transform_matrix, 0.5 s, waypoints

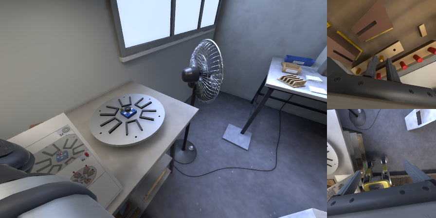R 375 -149 1286, 0 0 -100, 0 -100 0, 110. L -104 585 937, 0 0 -100, 58 -81 0, 24. Base. Head 28 41. Camera 115 40 1352, 67 36 -65, 47 -88 0
right matrix: 1.000 0.000 0.000 0.375 0.000 -1.000 0.001 -0.149 0.000 -0.001 -1.000 1.286; gripper: 0.110
left matrix: 0.815 0.580 0.001 -0.104 0.580 -0.815 0.003 0.585 0.002 -0.002 -1.000 0.937; gripper: 0.024
base: 0.000 0.000 0.000
head: 0.490 0.708

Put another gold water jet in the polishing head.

right matrix: 1.000 0.000 0.000 0.375 0.000 -1.000 0.000 -0.149 0.000 0.000 -1.000 1.286
left matrix: 0.815 0.580 0.000 -0.104 0.580 -0.815 0.003 0.585 0.002 -0.003 -1.000 0.925
head: 0.489 0.707
